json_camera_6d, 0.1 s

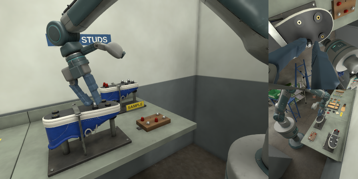R -137 42 498, 38 90 19, 92 -35 -19, 20. Camera 353, -7 -97 -25
{"arm": {"position": [-0.137, 0.042, 0.498], "rotation": [0.101, -0.246, 0.964, 0.919, -0.347, -0.185], "gripper": 0.020}}

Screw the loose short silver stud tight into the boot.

{"arm": {"position": [-0.137, 0.042, 0.502], "rotation": [-0.401, -0.202, 0.894, 0.845, -0.459, 0.275], "gripper": 0.020}}
